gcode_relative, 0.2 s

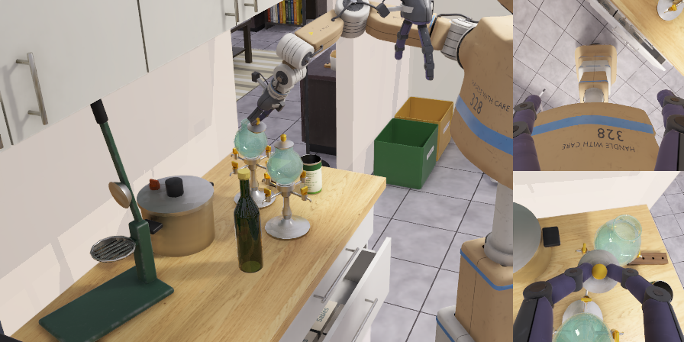R 526 -515 326, 27 -59 -76, -85 -52 10, 11, tips 0 -13 146, 0 15 146. L 280 -43 606, 0 0 -100, 0 -100 0, 126, tips 0 75 146, 0 -74 147. Base. Camera 927 1222 1082, -19 -87 -46, -97 25 -6

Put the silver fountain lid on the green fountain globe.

T1 G91 G1 X2.2 Y-2.2 Z8.4 A0.8 B0.2 C1.2 S0.0
T2 G91 G1 X0.6 Y0.1 Z0.1
